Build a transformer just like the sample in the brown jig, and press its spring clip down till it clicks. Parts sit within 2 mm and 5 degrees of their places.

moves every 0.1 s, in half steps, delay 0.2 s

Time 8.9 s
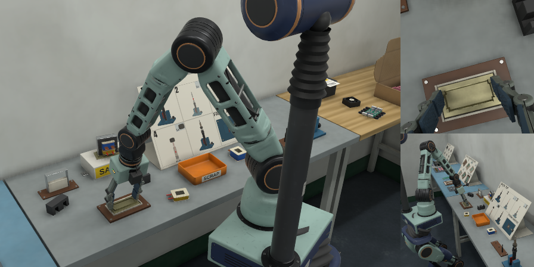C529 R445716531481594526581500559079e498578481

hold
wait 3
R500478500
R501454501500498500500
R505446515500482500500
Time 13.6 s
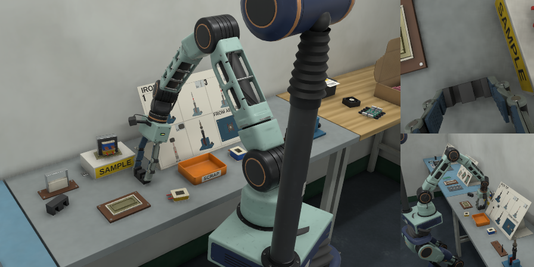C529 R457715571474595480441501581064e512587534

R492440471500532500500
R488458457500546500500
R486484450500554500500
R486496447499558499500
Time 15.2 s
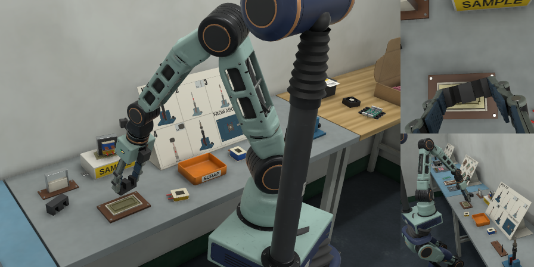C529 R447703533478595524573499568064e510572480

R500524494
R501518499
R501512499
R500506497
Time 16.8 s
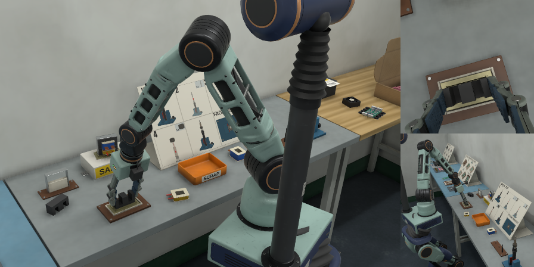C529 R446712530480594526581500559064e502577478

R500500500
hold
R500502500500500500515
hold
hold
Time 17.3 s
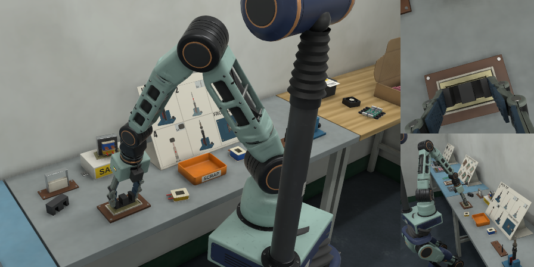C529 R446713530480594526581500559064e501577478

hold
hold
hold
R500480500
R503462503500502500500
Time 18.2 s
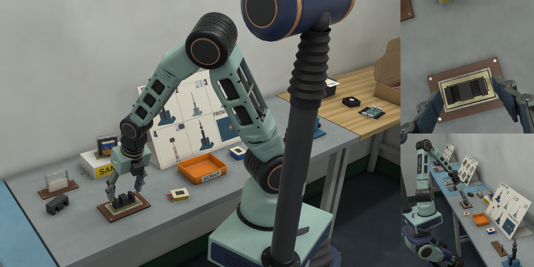C529 R449705531482595525582500557079e510573479

R589496536483518489500
R591496534481518488500
R591494534481518488500
R584496533484518491500
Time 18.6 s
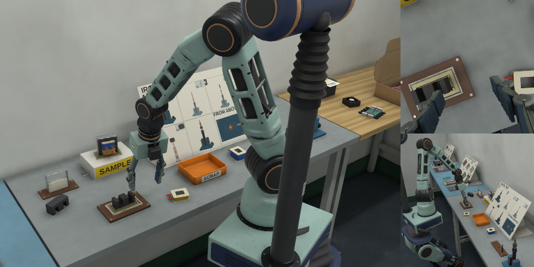C529 R467702539492599515589501546074e517570487

R572504528485516492500
R559510521487512493500
R537518515491508495500
R517522508497504497500
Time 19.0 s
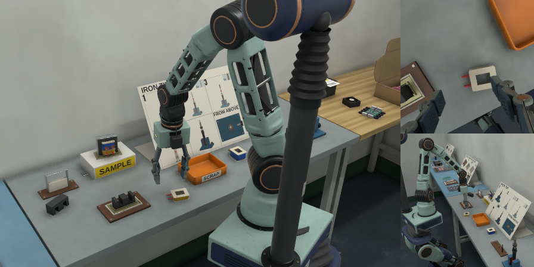C529 R484702545498600503594501535074e519569493

R504516501
hold
hold
hold
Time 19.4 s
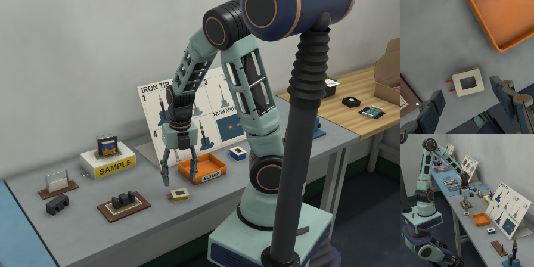C529 R488706547500600500595500532074e516571495

R501516499500502500500
R504534496
R504542496500502500500
R501538499500502500500
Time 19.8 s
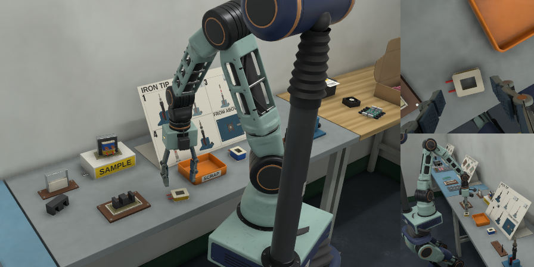C529 R488708546500600500595500532074e513572496

R500530500
R500520500
hold
hold
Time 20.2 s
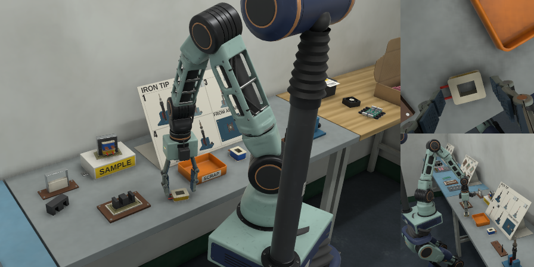C529 R488716546501600500595499531074e507575499

hold
R500500500500500500465
hold
hold
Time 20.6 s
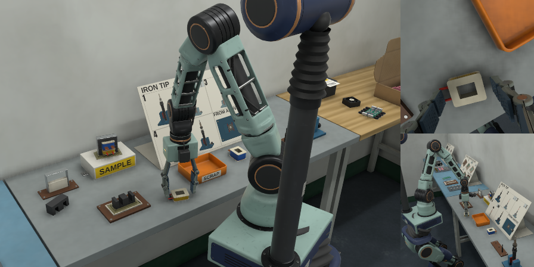C529 R488716546500600500595500531074e507575499

hold
hold
hold
hold
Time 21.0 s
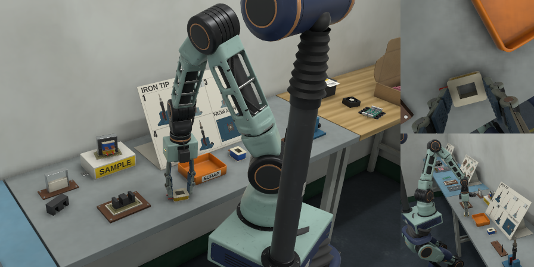C529 R488716546500600500595500531052e507575499

hold
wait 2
R500478500
R497456500500496500500
R486440495500482500500
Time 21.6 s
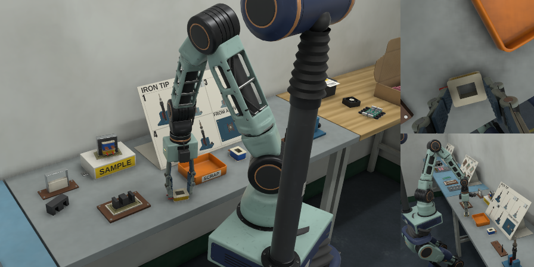C529 R488716546500600500595500531051e509574498

R471438490500466500500
R460456488500452500500e520490481
R454480485500442500500e495500490
R450492484500438500500e489504498
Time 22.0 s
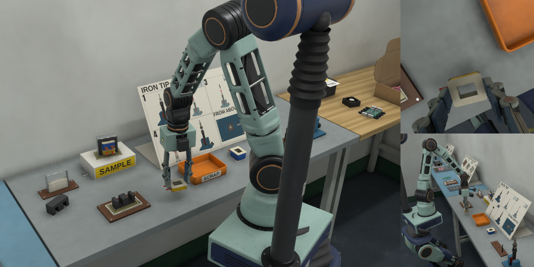C529 R484703544500600500588500547051e517570493

R450492484500438500500e490504502
R453492484500440500500e490504502
R451490485500438500500e490504502
R450490484499438501500e489506500
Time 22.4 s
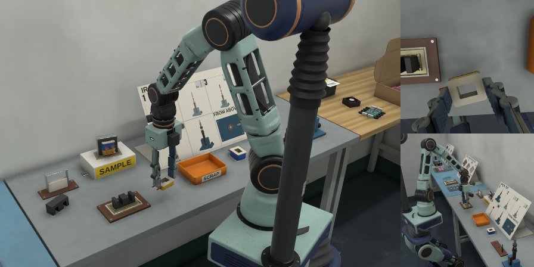C529 R474701541501600500557499582051e514571493

R451492482499440501500
R451492482499440501500
R453490484500438500500
R451490485501438501500
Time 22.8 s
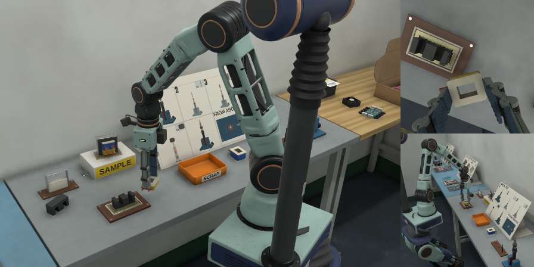C529 R463699537500600500514500599051e512572493

R453492484501440501500
R453494484499442501500
R454496485499444501500
R464508489500456500500
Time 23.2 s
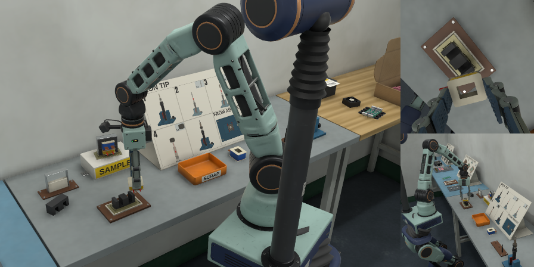C529 R453698534500600501468499595051e508573494

R476520491500468500500
R488526495499484501500
R496522499
R500516500501500501500
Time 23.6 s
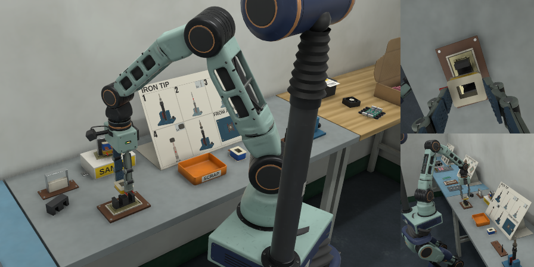C529 R446700531500600500441500581051e504576495

R500512500
hold
hold
hold
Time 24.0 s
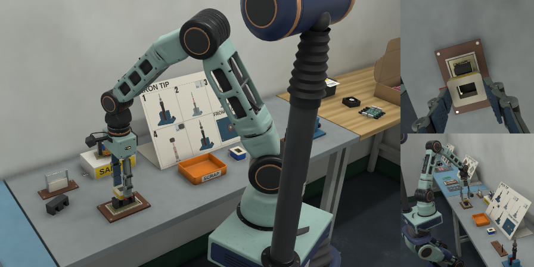C529 R445704531500600501441499581051e502577496

R503502500499500499500
R503506500
R501508499
R501510499
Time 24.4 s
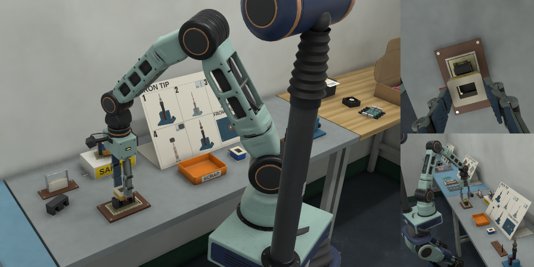C529 R446704531500600500441500581051e502577496

R500516500
R500522500
R500524500
R500522500
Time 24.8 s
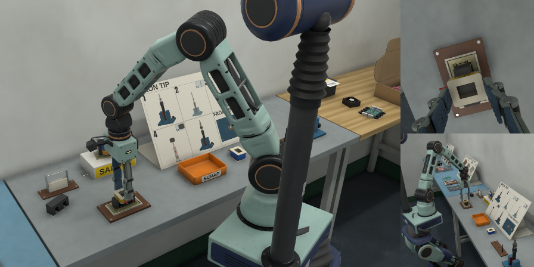C529 R446708531500600500441500581051e500578497

R500512500
hold
hold
R500502500500500500514
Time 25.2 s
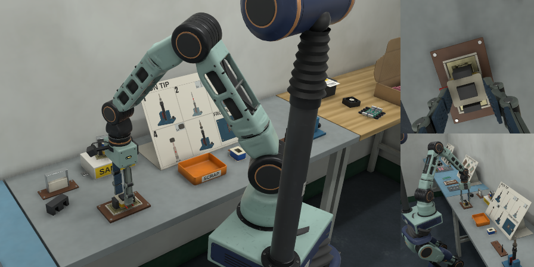C529 R446711531500600500441500581051e498579497

hold
hold
hold
hold
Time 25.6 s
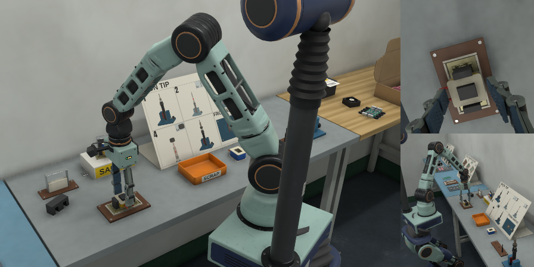C529 R446711531500600500441500581066e498579497

hold
R500476500
R503454503500504500500
R516444515499516501500
R532450527497532503500
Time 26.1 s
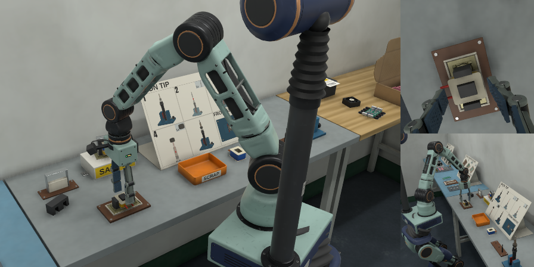C529 R446706531500600500442500581066e501577496

R547468540497548503500e535482497
R556490549497558503500
R562502551497560506500
R565500554499560507500
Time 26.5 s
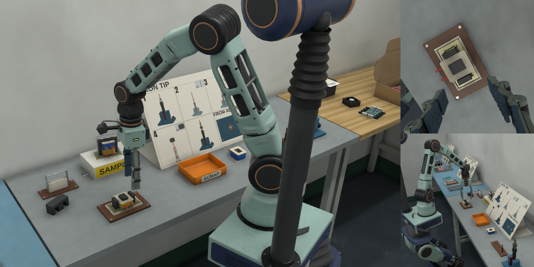C529 R455699539497600499472501596066e509573496

R565498554500562506500
R560500553502562504508
R560500553502562504500
R562500554503562506500
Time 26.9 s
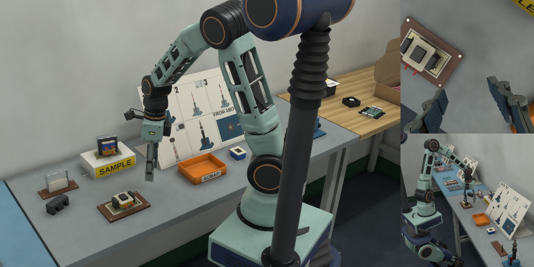C529 R469699551492600501518501598067e515571499

R560500553503560506500
R563500552504560504500
R563500552504560504500
R563500552506562503500e499500501
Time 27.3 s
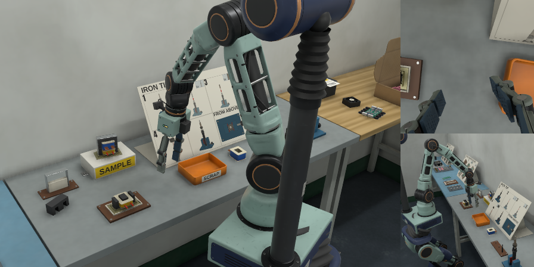C529 R483699563489599507561501580074e519570500

R562500554506562503500e490504502
R560500553506560503500
R565500554507560501500
R563500552508562500500
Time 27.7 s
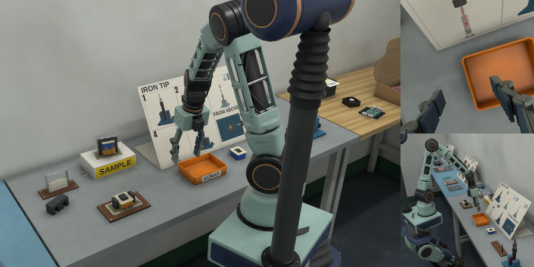C529 R496699575491598515590501544074e518571501

R563502552508562500500
R562500554507562498500
R565500554507562498500
R565500554507562498500
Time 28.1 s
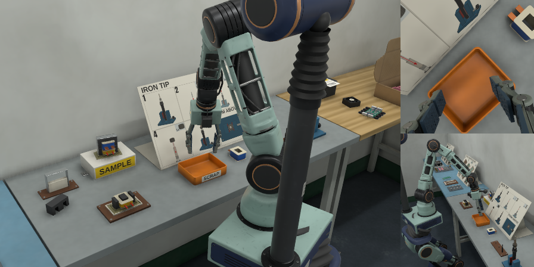C529 R510699586500597523600500498074e512573504

R563500552507560498500
R563500552507560495500e436546534
R565500554507562495500
R562502551507560495500
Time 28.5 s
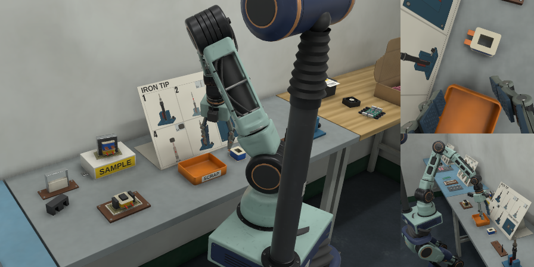C529 R524699598513596524588500453074e501581511

R557506544504554496500
R545512536504544496500
R531520526503528497500
R516524512501514499500
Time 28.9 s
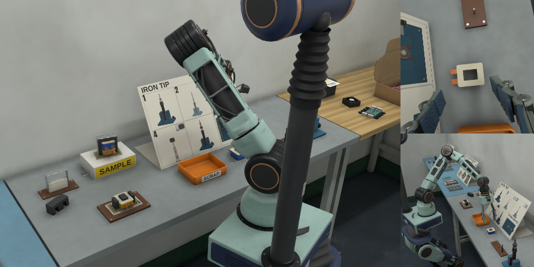C529 R536700608524595519562500422074e491593522

R506516503501506499500
R500506500
hold
hold
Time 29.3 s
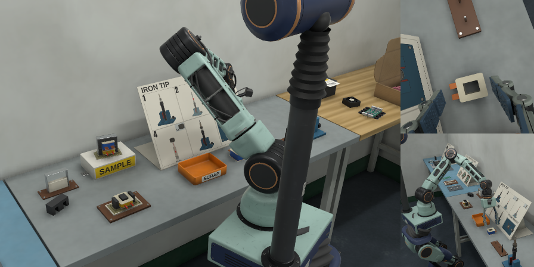C529 R538704609527595518557500418074e490596525

R504516498
R510532495500502500500
R508540497
R504538498
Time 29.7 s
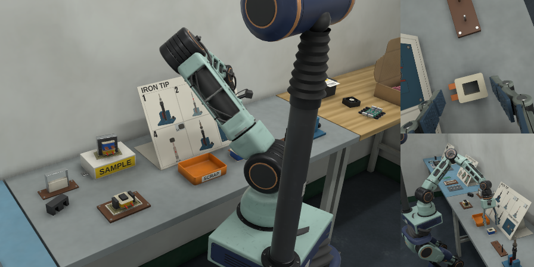C529 R539707609527595518556500417074e490597527

R500530497
R500520500
hold
R500502500
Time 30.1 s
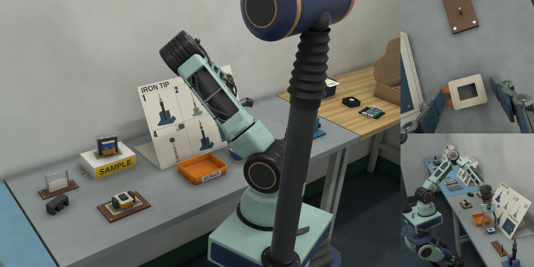C529 R539714609527595518556500417074e489600529

R500500500500500500466
hold
R500500500
hold
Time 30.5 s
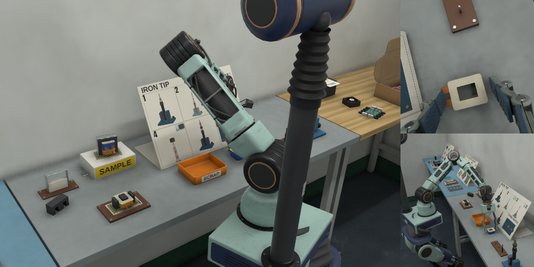C529 R539714609527595518556500417061e489600530

hold
hold
hold
hold
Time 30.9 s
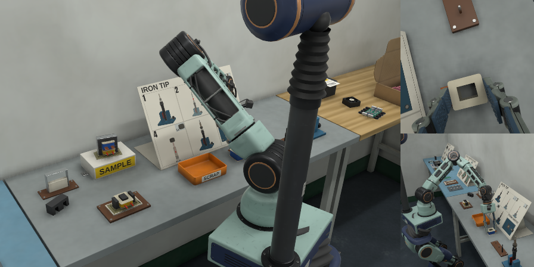C529 R539714609527595518556500417052e489600530

R500478500
R499452499
R494428495500494500500
R487420491500486500500e508460450
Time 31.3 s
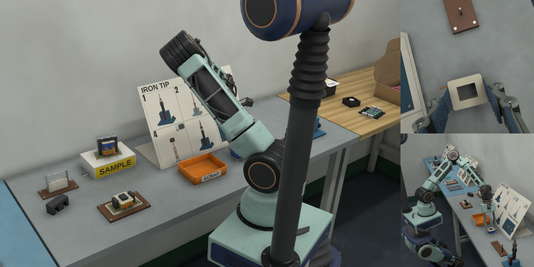C529 R539709609527595518556500417051e490598527

R468436476500468500500
R447460460500450500500
R438480452501442499500
R437492450500440500500
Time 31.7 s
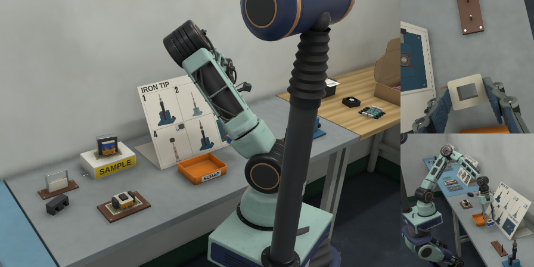C529 R532696603521595524574500433051e495586514

R435498449497438500500
R437498450497438500500
R435498449499438501500
R437498448499438501500
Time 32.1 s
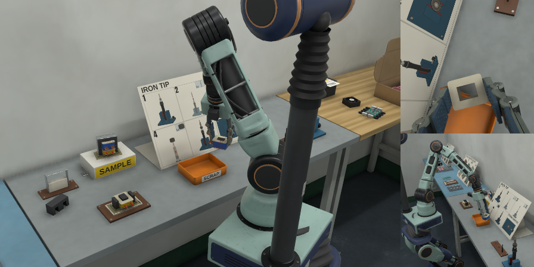C529 R519695592509595531596500473051e507575501

R437498448500438500500
R435498449500440500500
R435498449499438501500
R437496448497438500500
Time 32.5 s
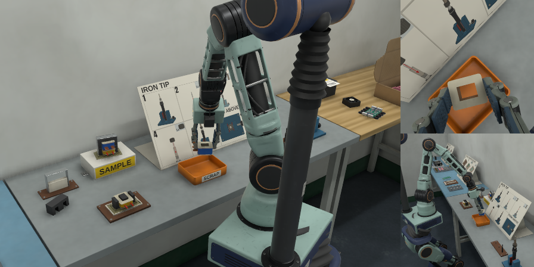C529 R505695581494594532598500519051e522569496

R437496448497438500500
R437498448499440501500
R438498449499440501500
R437496448500438500500
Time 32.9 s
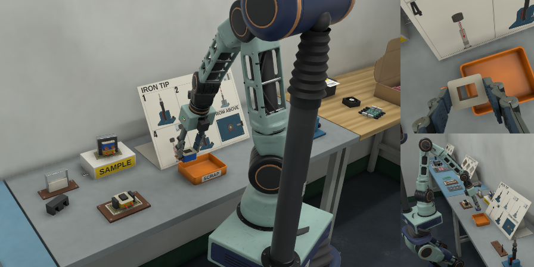C529 R491695570480595525579500561051e531567495

R437498448500438500500
R437498448499438501500
R438498449499438501500
R438498449499438501500
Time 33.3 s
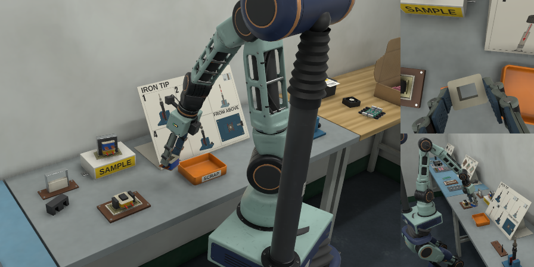C529 R477695558471595514543500590051e531567496

R437498448500438500500
R438498446500438500500
R438498446499438501500
R438498449499438501500e458512505
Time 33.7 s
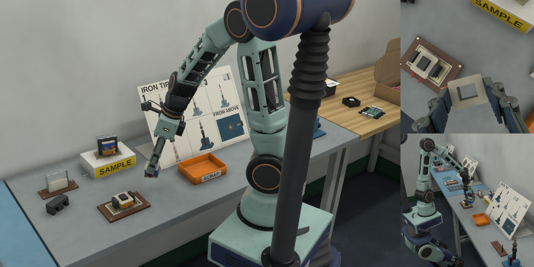C529 R464694547469595499497500600051e526568497

R440498450499440501500
R443502450500442500500
R456514462500454500500
R469524474499470501500
